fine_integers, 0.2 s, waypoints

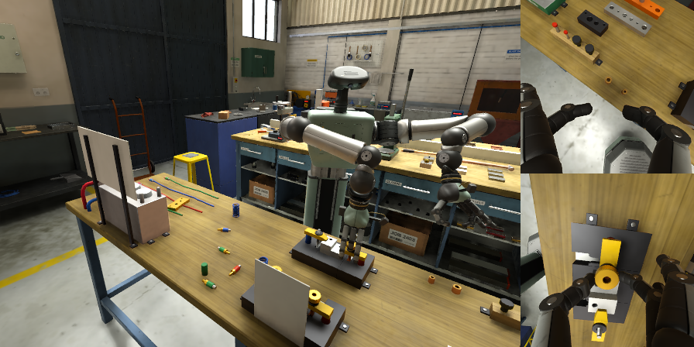R 614 2 107, -1 0 -100, 95 -31 -1, 30, tips 0 -25 144, 23 78 145, 0 22 146, -23 78 145. L 588 334 188, 57 2 -82, 4 -100 0, 39, tips 0 30 129, 23 -101 131, 0 -28 131, -23 -103 129. Base. Camera 1435 -231 655, -93 -11 -35, -12 99 2
61416,207,10744,-25436,-18375,88,2954,0,-2499,14416,2303,7764,14494,0,2225,14630,-2303,7756,14480,58755,33431,18844,-29878,-584,-9279,3941,0,2954,12894,2303,-10069,13095,0,-2757,13091,-2303,-10263,12893,0,0,0

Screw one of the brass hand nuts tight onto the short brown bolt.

61343,279,10660,-25357,-18488,111,1449,0,-1999,14316,2303,7776,14485,0,1425,14430,-2303,7811,14488,58761,33411,18854,-29861,-578,-9277,3989,0,3034,12908,2303,-10338,12835,0,-2722,13071,-2303,-10270,12885,-17,-9,0
